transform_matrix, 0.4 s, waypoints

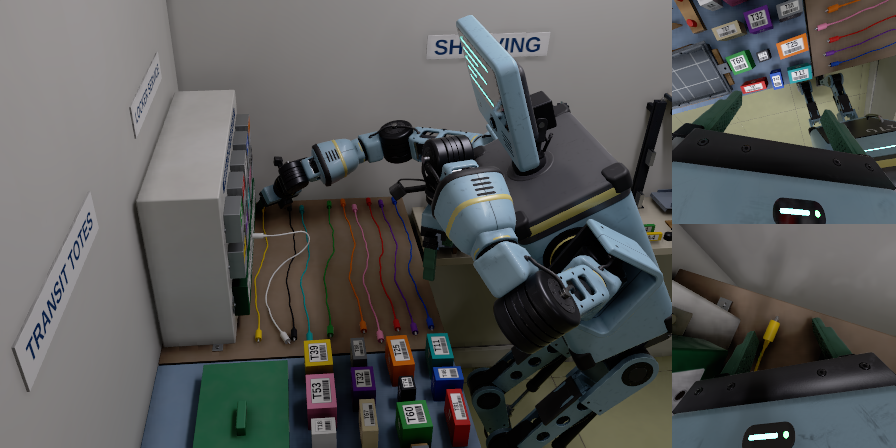R 693 -544 19, 36 -56 -75, -85 -53 -1, 76. L 356 214 334, 0 0 -100, -48 -88 1, 110. Base. Camera 626 1227 1056, -6 -84 -53, -100 8 -1
right matrix: 0.390 -0.849 0.356 0.693 -0.635 -0.528 -0.564 -0.544 0.667 -0.006 -0.745 0.019; gripper: 0.076
left matrix: 0.878 -0.478 -0.001 0.356 -0.478 -0.878 -0.005 0.214 0.001 0.005 -1.000 0.334; gripper: 0.110
base: 0.000 0.000 0.000

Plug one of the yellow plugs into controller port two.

right matrix: 0.390 -0.848 0.359 0.694 -0.634 -0.530 -0.563 -0.545 0.668 -0.008 -0.744 0.016; gripper: 0.036
left matrix: 0.886 -0.464 0.000 0.356 -0.464 -0.886 -0.003 0.214 0.001 0.003 -1.000 0.334
